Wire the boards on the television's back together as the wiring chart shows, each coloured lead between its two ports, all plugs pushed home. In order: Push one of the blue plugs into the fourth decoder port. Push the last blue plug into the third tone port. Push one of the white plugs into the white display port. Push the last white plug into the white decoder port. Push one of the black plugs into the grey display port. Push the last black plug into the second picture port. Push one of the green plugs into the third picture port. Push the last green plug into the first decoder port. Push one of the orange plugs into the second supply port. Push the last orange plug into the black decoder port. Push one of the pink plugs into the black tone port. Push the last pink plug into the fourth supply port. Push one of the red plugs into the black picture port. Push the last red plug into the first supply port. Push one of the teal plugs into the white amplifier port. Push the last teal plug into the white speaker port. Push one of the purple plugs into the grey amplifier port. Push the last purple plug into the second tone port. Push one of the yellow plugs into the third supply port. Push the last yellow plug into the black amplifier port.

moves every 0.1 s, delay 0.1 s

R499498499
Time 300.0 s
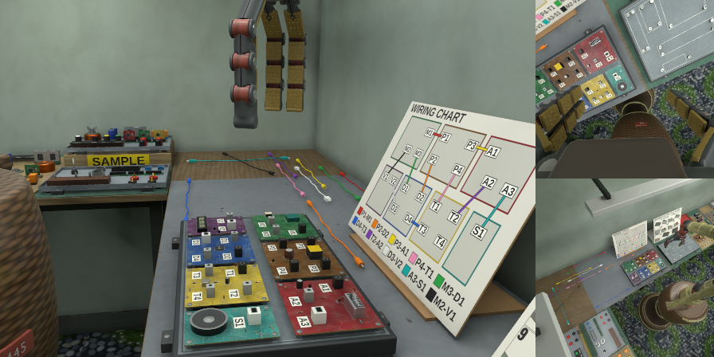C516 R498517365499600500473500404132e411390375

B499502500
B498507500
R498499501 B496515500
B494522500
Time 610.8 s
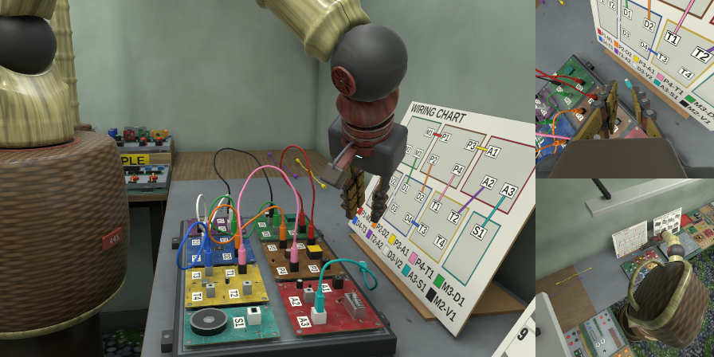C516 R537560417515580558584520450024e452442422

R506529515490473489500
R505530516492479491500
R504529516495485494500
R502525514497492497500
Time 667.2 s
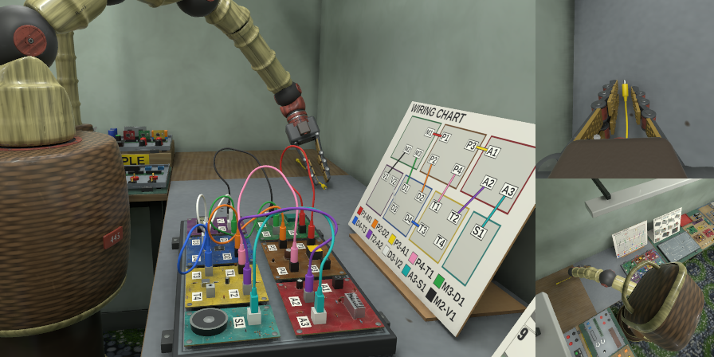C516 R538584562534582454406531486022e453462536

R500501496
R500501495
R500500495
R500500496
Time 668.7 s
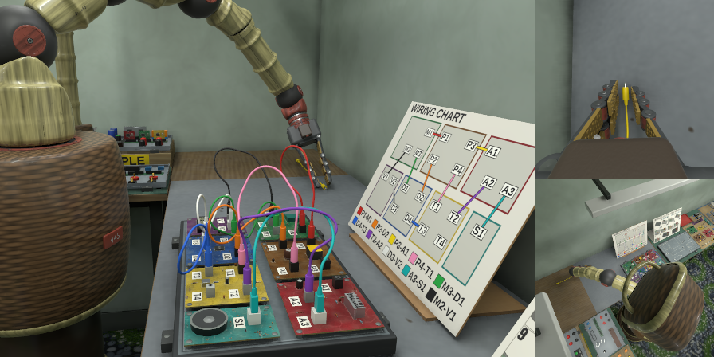C516 R539586560534582454406531486022e454463536

hold
hold
hold
hold
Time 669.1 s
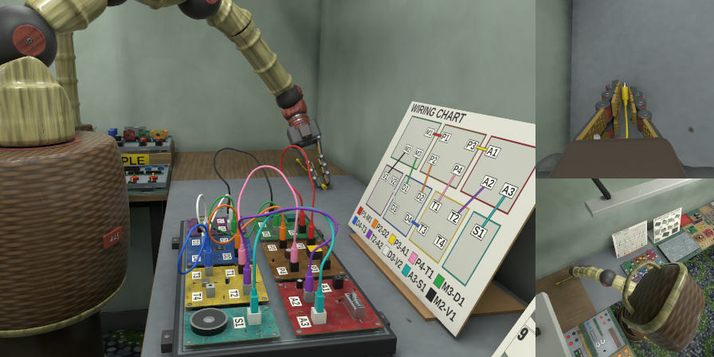C516 R539586560534582454406531486011e455463536

hold
R499499499501500500497
R499497499501500500497
R499490499500500500497
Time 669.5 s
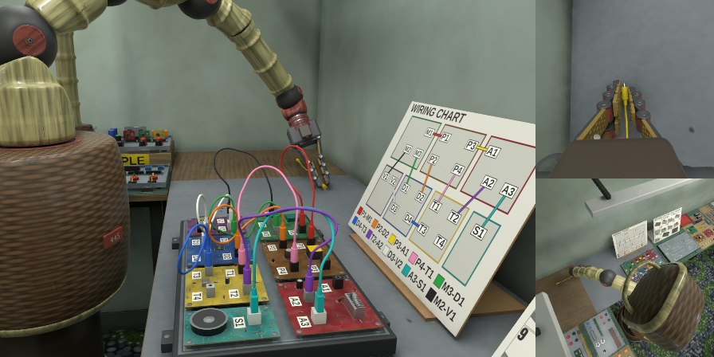C516 R539586560534582455406531486011e455463535

R498481500500500500497
R498472502500500500497
R497466503
R497460507500500500497
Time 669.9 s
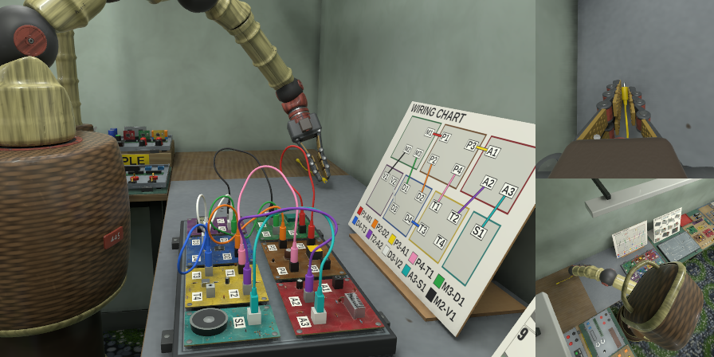C516 R539580561534583455406531486011e453458535

R497454511
R497447514500501503500
R497441517500501506500
R497438518500501507500
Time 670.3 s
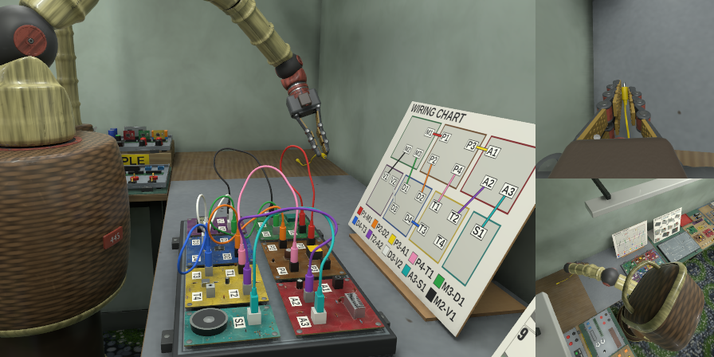C516 R538561566533583455406530486011e450448534

R497436518501501508500
R497435517502500508500
R497435515502500509500
R497434510503500509500
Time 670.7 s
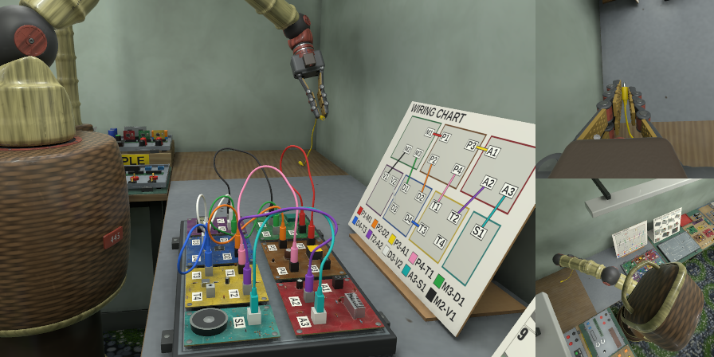C516 R537534574523587457403519487011e449441533

R498435501504500509497
R498438484505499509500
R498446466505498508500
R499460449506498507500
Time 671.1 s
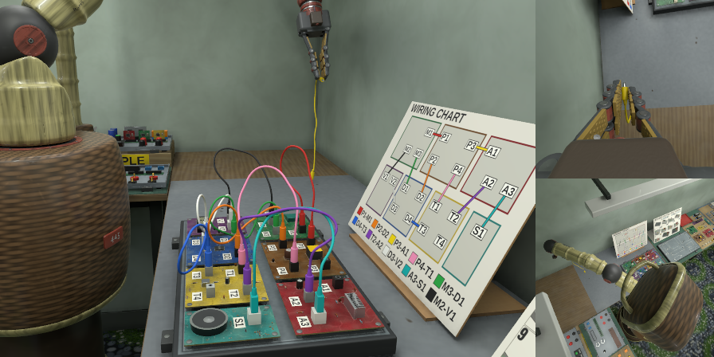C516 R537507575512592462401507487011e450435529

R500475440507498507500
R501488436507498507500
R502495435507497505497
R501499435507496504497
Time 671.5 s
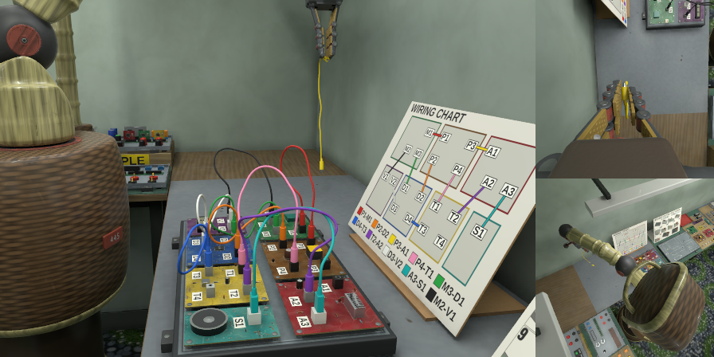C516 R538496550504596472401499484011e447418511

R500499435508496503500
R500499435508496502497
R500499434507496501500
R500500434506496501497
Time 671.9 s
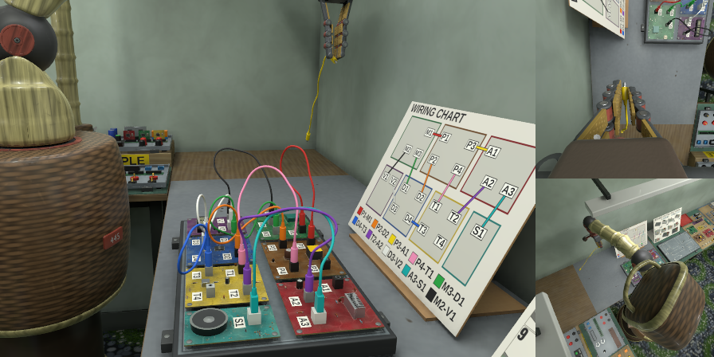C516 R539496522500599484403496477011e442408492

R501501435506496500500
R501502437505496499500
R500503441504497499500
R499505448503498499500
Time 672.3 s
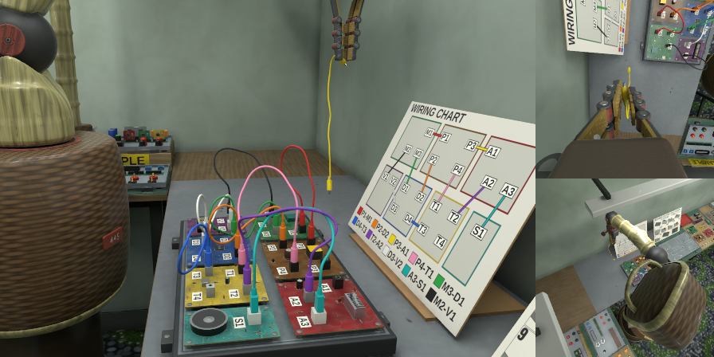C516 R540498494500600494404499471011e438403478

R499508455
R499510463500499500500
R500509471
R500507478
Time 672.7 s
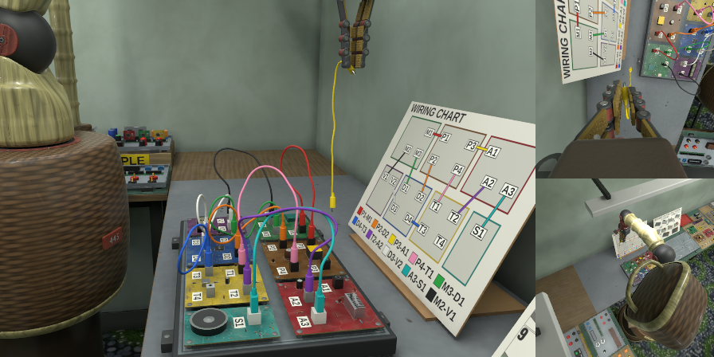C516 R540502474501600498405500469011e437402470

R499505484
hold
hold
R498498500
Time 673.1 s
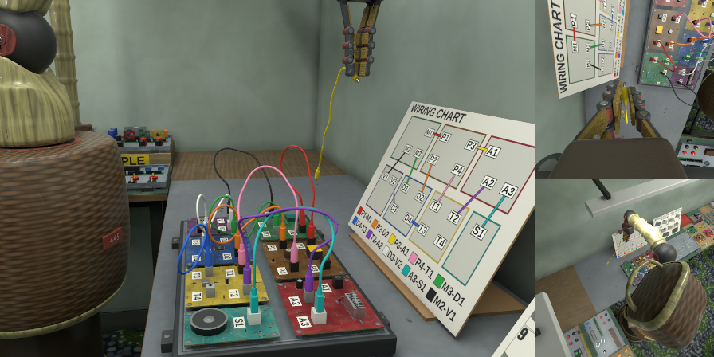C516 R540505467501600498405500468011e438403467

hold
hold
hold
hold
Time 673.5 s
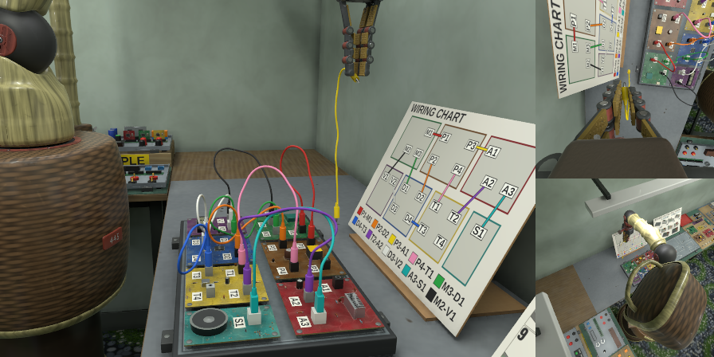C516 R540505467501600497405500468011e438403467

hold
hold
hold
hold
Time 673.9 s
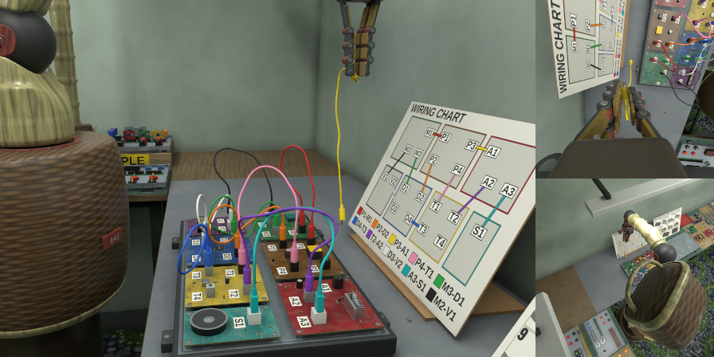C516 R540505467501600497405500468011e438403467

hold
hold
hold
hold
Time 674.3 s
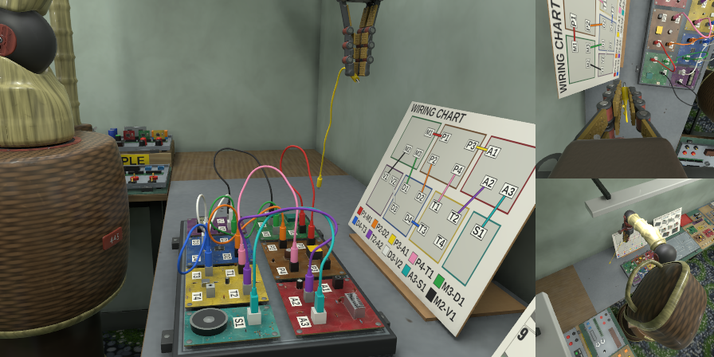C516 R540505467501600497405500468011e438403467

hold
hold
hold
hold
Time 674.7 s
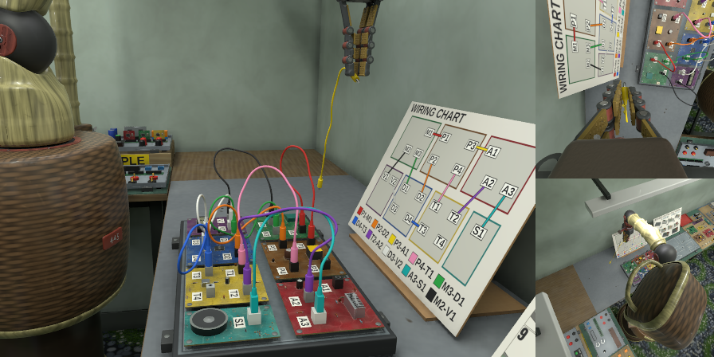C516 R540505467501600497405500468011e438403467

hold
hold
hold
hold
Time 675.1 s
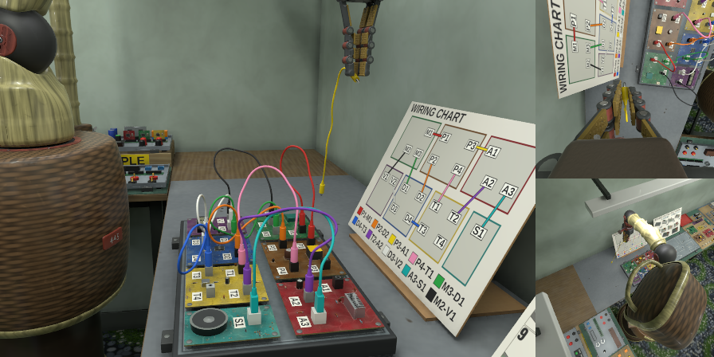C516 R540505467501600497405500468011e438403467

hold
hold
hold
hold
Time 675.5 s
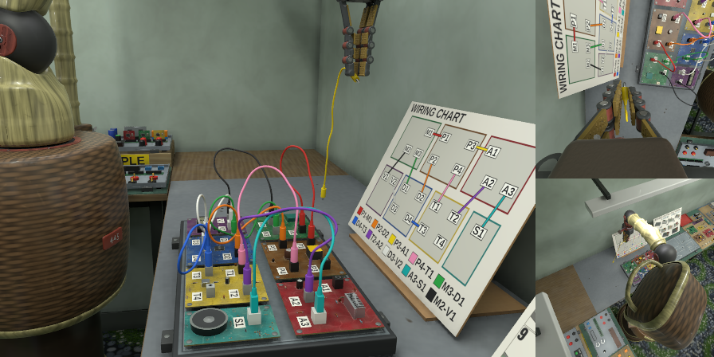C516 R540505467501600497405500468011e438403467

hold
hold
hold
hold
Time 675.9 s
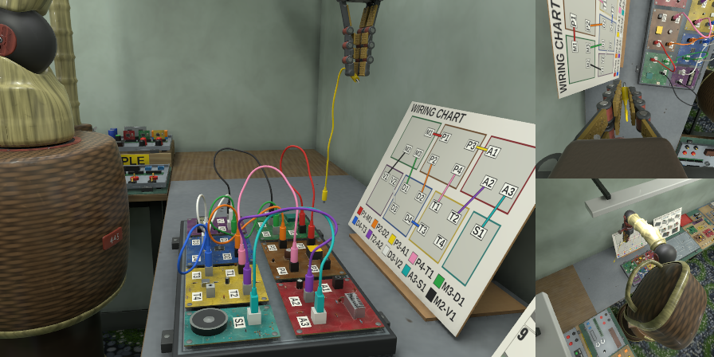C516 R540505467501600497405500468011e438403467

hold
hold
hold
hold
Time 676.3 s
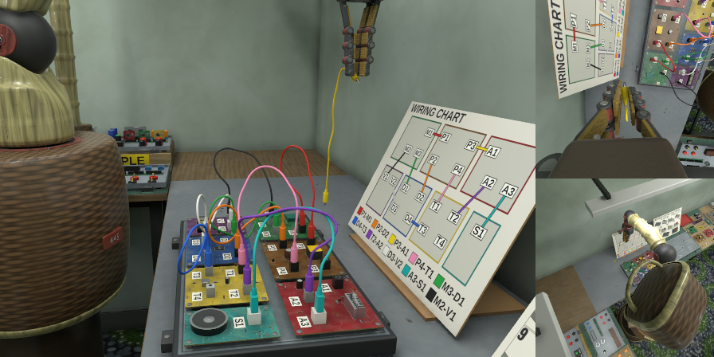C516 R540505467501600497405500468011e438403467

hold
hold
hold
hold
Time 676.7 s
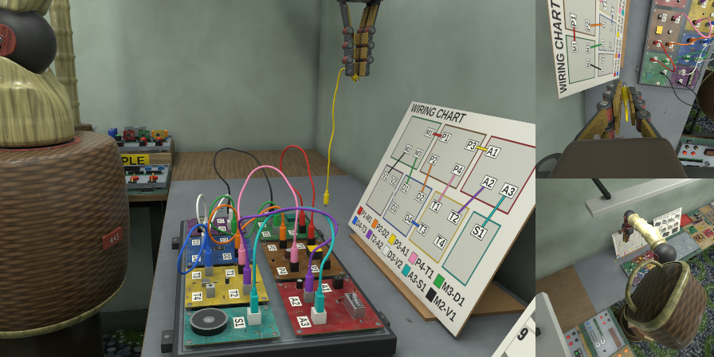C516 R540505467501600497405500468011e438403467

hold
hold
hold
hold
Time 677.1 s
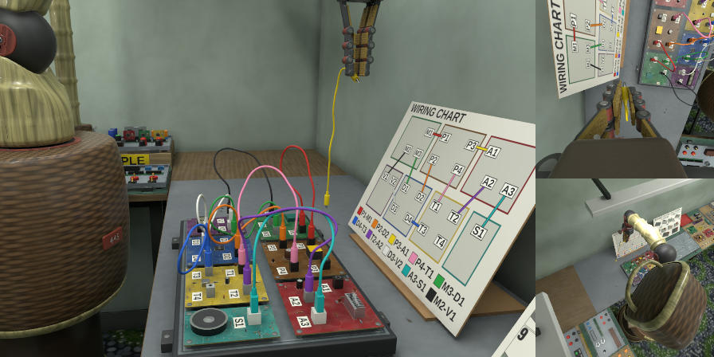C516 R540505467501600497405500468011e438403467

hold
hold
hold
hold
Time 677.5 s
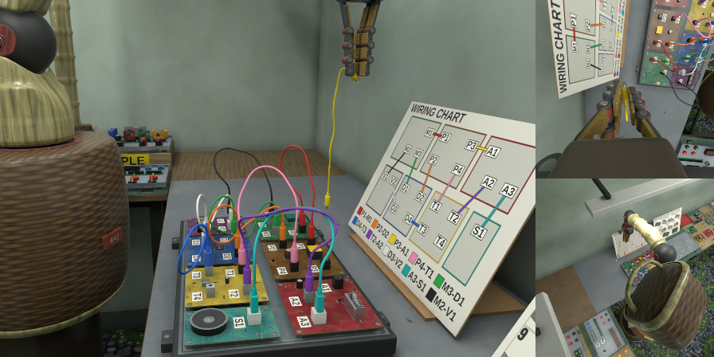C516 R540505467501600497405500468011e438403467

hold
hold
hold
hold
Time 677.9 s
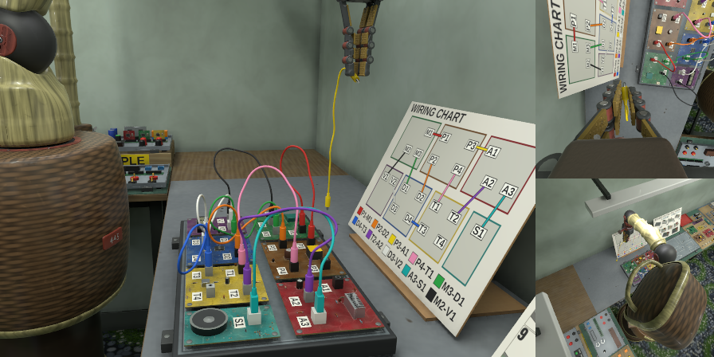C516 R540505467501600497405500468011e438403467

hold
hold
hold
hold
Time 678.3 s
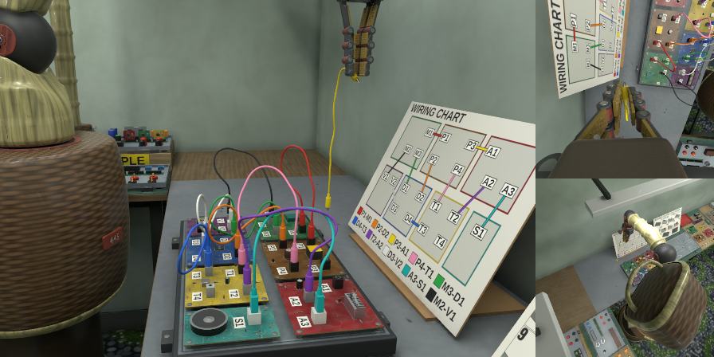C516 R540505467501600497405500468011e438403467

hold
hold
hold
hold
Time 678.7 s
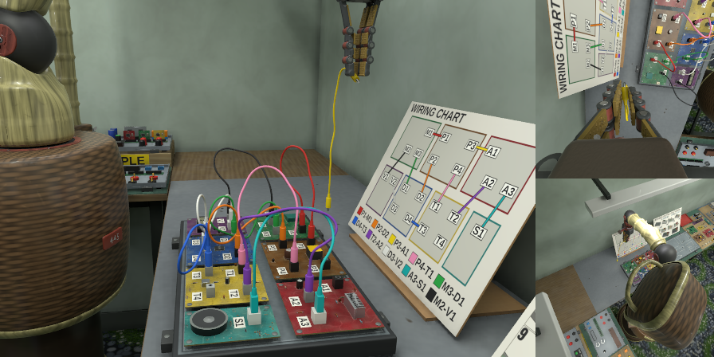C516 R540505467501600497405500468011e438403467

hold
hold
hold
R502506502
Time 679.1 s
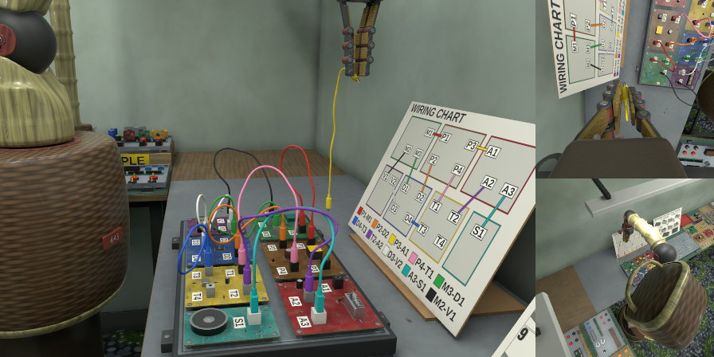C516 R540505467501600497405500468011e438403467

R506513504
R505518496
R501518483
R494519470
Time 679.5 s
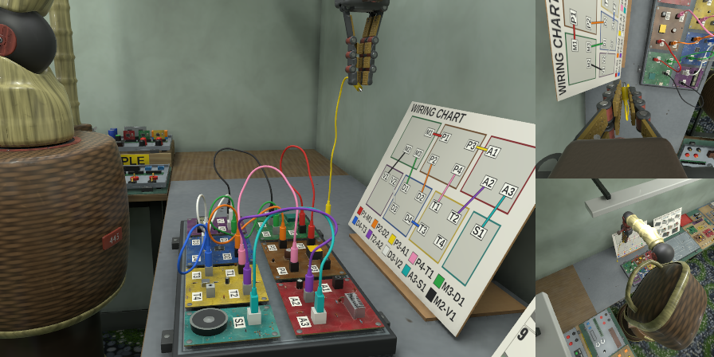C516 R542510467501600497405500468011e442405467

R490520462501501500500
R487526458504501506500
R487532457509501513500
R489535458515502518497
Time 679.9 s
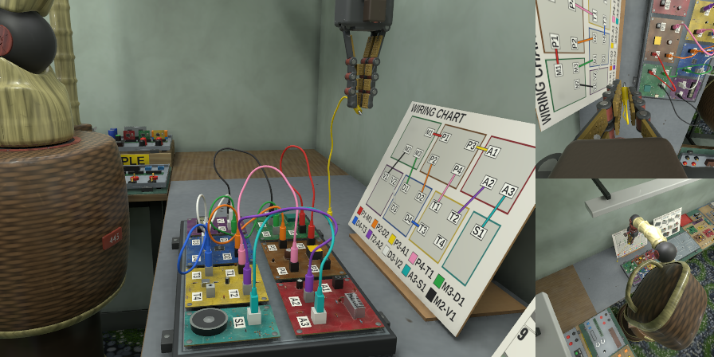C516 R539520452497600500405497469011e445408461

R489535460520502519497
R487533462524502517497
R485531464527502514500
R484529465529503509500
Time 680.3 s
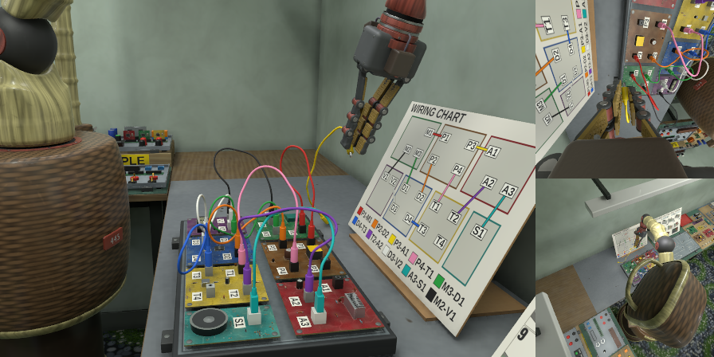C516 R535536435471591529407481468011e462427442

R484530465530504505497
R483532464530504502500
R483533465529504499497
R485535471522504497497
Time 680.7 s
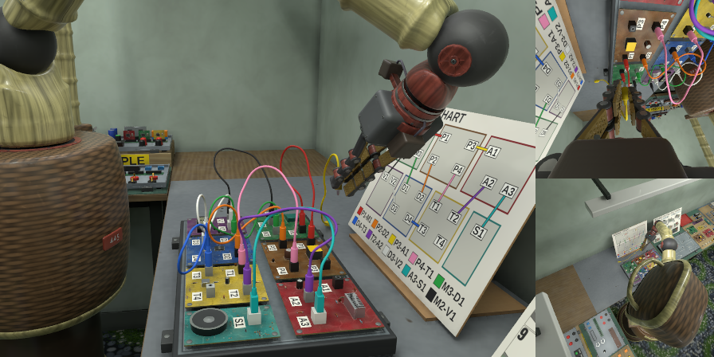C516 R529550420466567566407487465011e470453418

R488535478515504497500
R492529488
R495522495
R498510499
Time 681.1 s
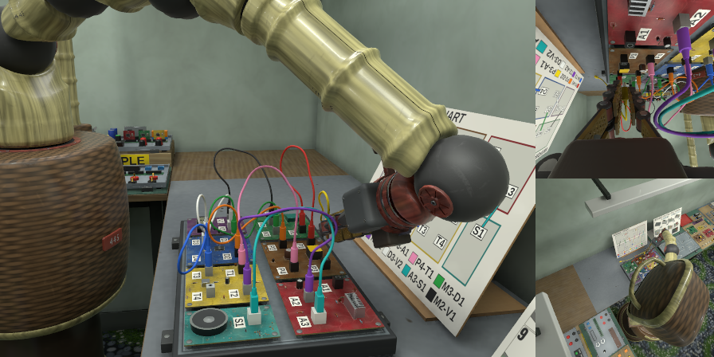C516 R524565409471549582405498468011e469475404

R499502501500500500500
R500498501500500500497
R499499501500500500497
hold
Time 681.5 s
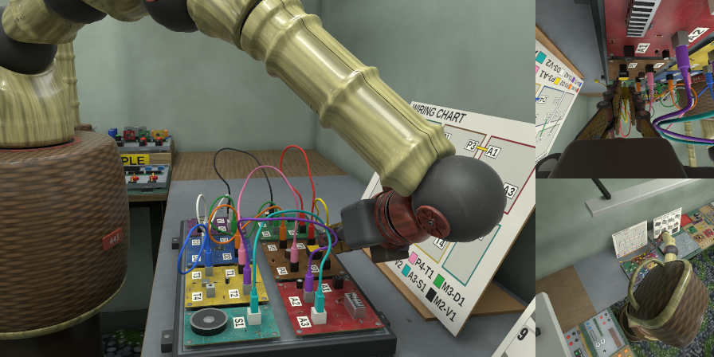C516 R523568408471549582405498468011e469478404

hold
R499498502499500500497
R499498502499500500497
hold
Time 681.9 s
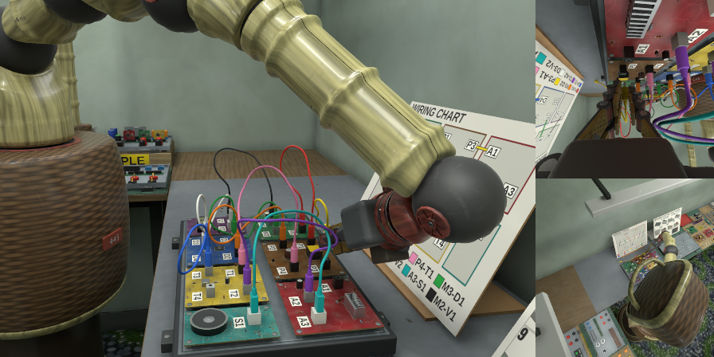C516 R523568408471550582405498468011e469478404

R499498501500500500497
hold
hold
hold
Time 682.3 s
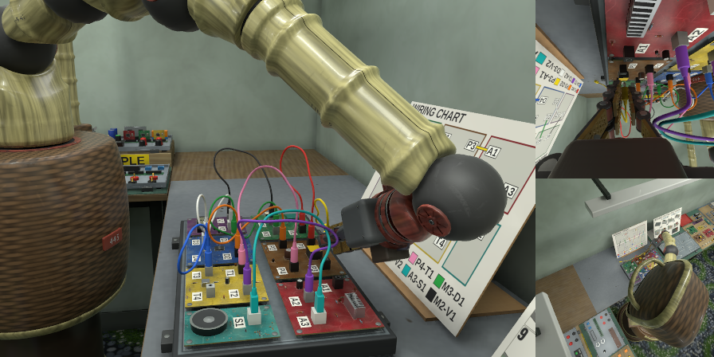C516 R523568408471550582405497468011e469478404

hold
R499499502500500499490
R499501503
R498503503
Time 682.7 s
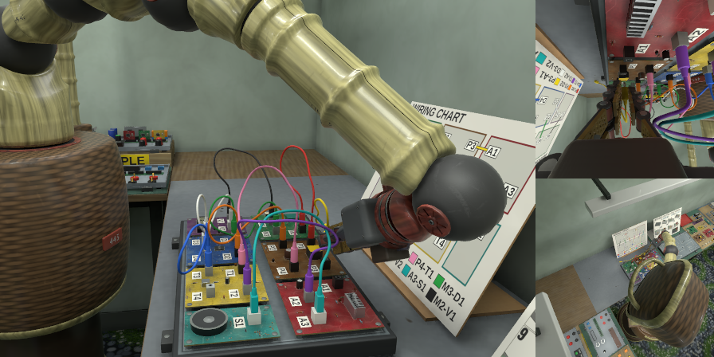C516 R523568408471550582405498468010e469478404

R498504504499500500500
R499504503
R499502502
R499503502
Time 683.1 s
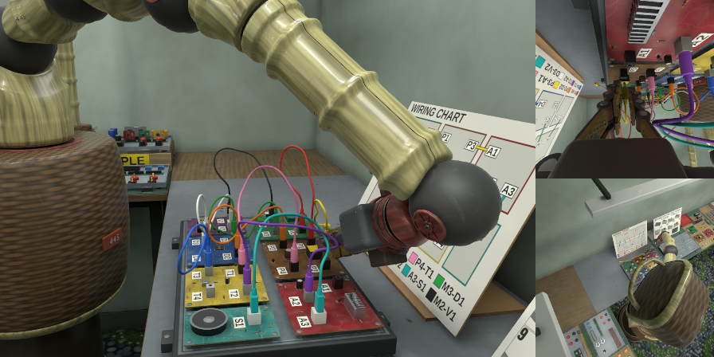C516 R523571409471551581405498468010e470479404

R499503502
R499503501
R499503501
R499505501
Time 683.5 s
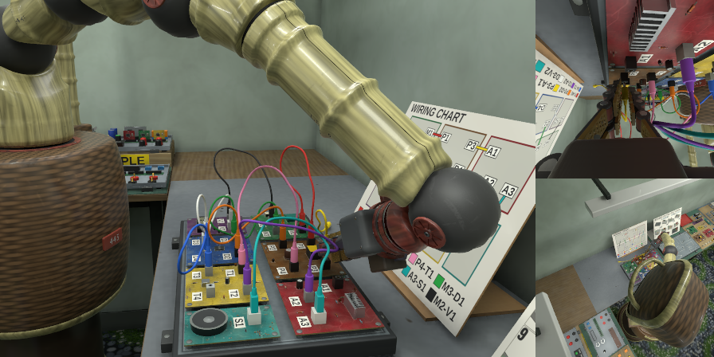C516 R523572409471550581405498468010e470480404

R499506501
R499507501
R499507502
R499508502
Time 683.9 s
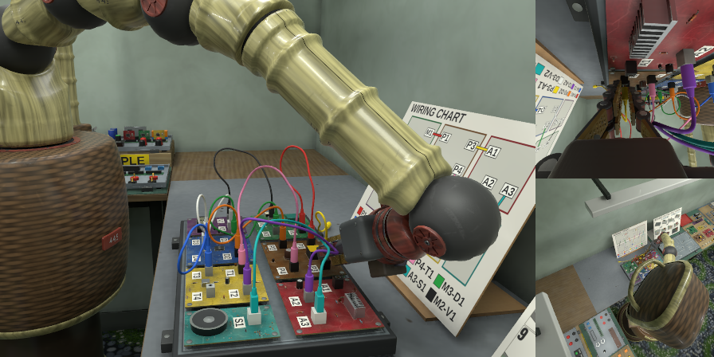C516 R523574409471549582405498468010e470483404

hold
hold
R499501501
R499498501499500499511
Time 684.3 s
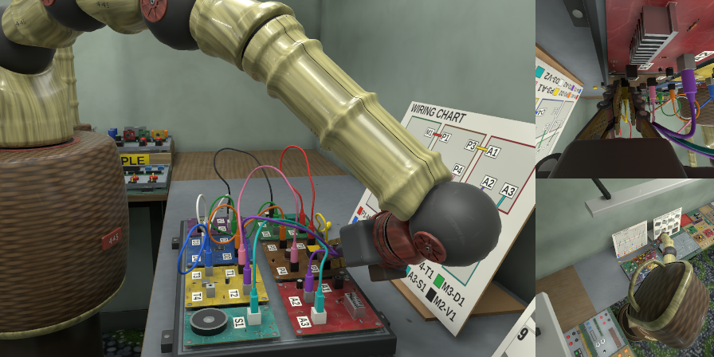C516 R523575409471549582405498468010e470484404

hold
hold
hold
R499497501499500500500
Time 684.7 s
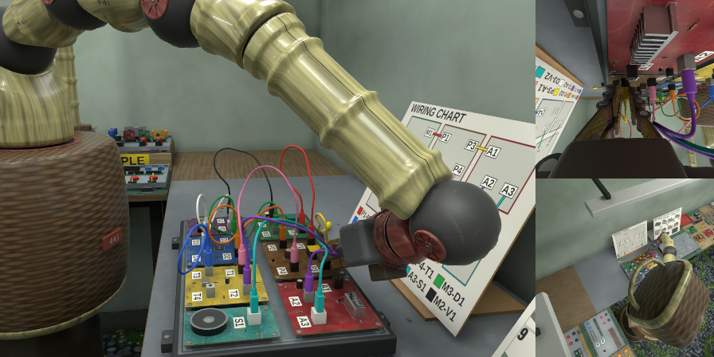C516 R524575409471550582405498468014e470483404

hold
R499497500
R501493495
R503486489
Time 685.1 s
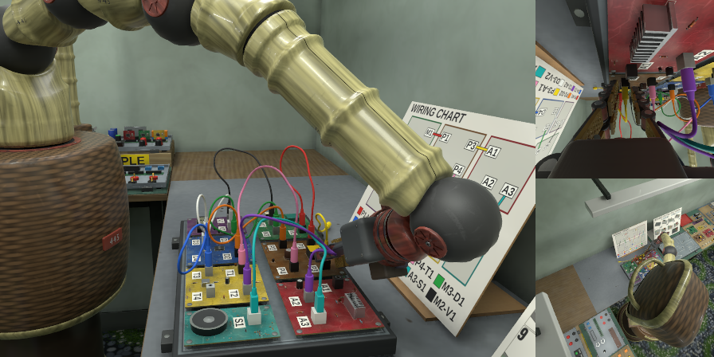C516 R524574409471550581405498468021e470483404

R505475484
R505464483
R504450487
R501441494500500499500
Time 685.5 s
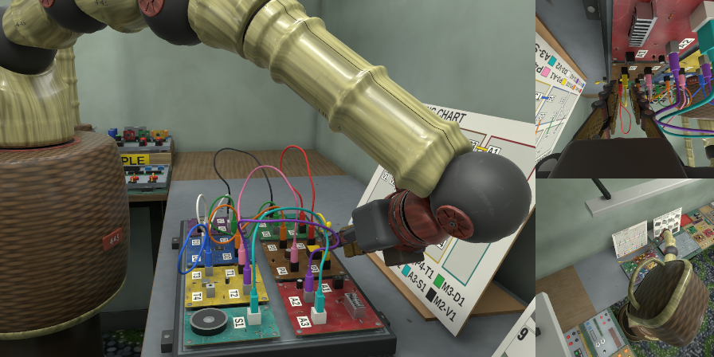C516 R526565402471551581405498468021e469482402

R500438499501496493500
R499441505502492486500
R500450516502489481500
R502459527502486477500
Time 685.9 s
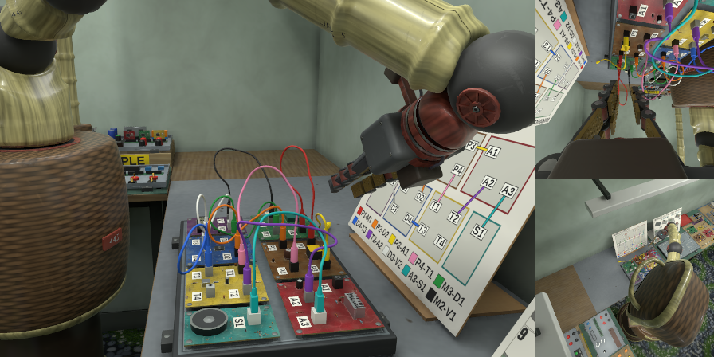C516 R527540400473553580408509463021e466464403

R504473537503484475500
R505485542503483475500
R505494543502483475500
R505496542502482475500
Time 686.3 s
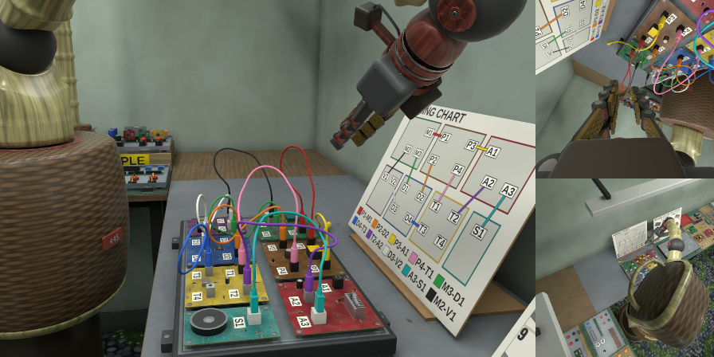C516 R529528415475559577428541445021e463445414

R504497541501482475500
R504497540501481475500
R504497539501481475500
R504497539501480476500
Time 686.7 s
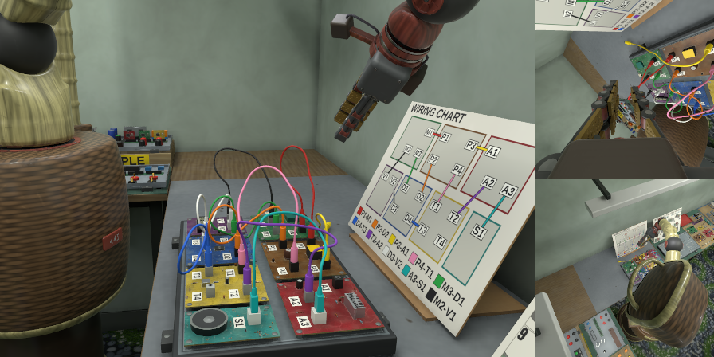C516 R531527433478566572466564431021e461434426

R504497539501480476500
R504497539500479477500
R503499539500479477500
R504503538500479477500
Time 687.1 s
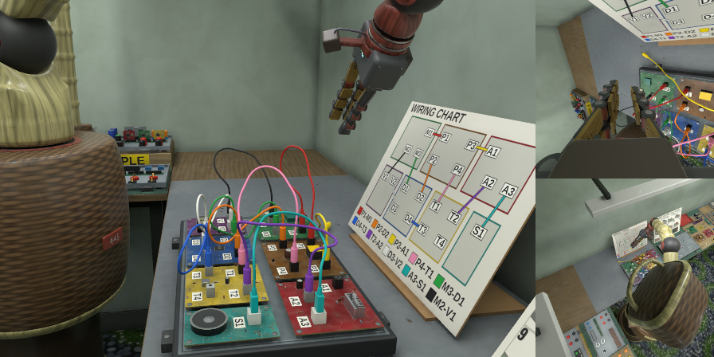C516 R533527450482573566512569428021e458427437

R503512534500478478500
R503522529499478479500
R501533519499478479500
R499540510499478480500
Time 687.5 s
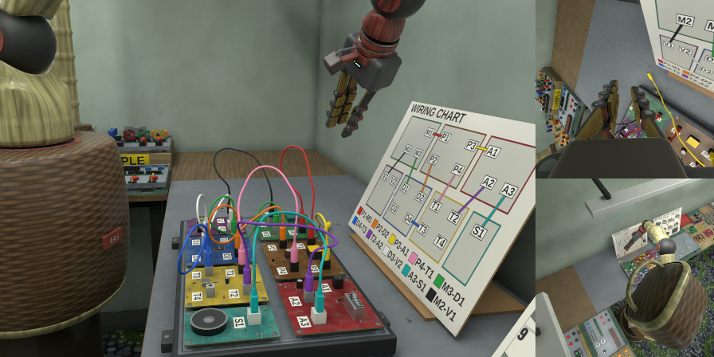C516 R535533465486578561556557440021e457424446

R498545503498478481500
R498549501498480483500
R498553503499487488500
R498555505499494494500
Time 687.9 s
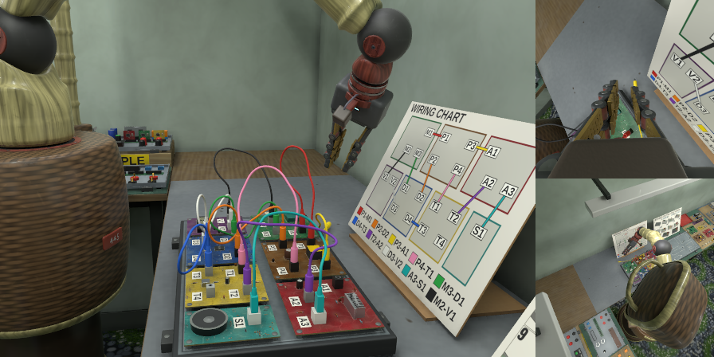C516 R535553468489583555586536463021e461431449

R497550509
R496541513
R495529513
R495519510
